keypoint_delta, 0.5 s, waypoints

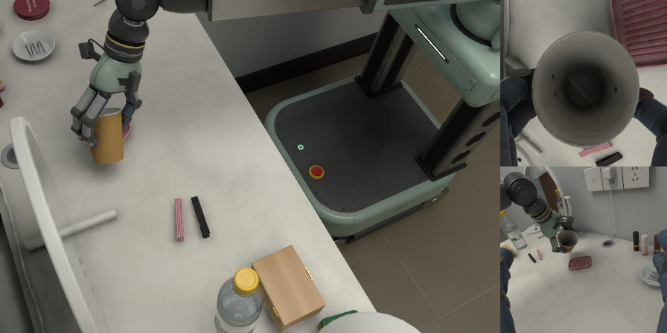R -172 571 876, -29 8 -95, -93 19 30, 126, tips 0 -75 146, 12 74 147, -12 74 147. L -183 734 501, -27 88 -39, 59 47 66, 54, tips 0 38 146, 12 -34 146, -12 -33 147. Camera 1566, 8 85 52, 100 -9 0

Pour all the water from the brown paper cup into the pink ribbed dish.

L492528533494468421498467472t500497500i500503500m500501500
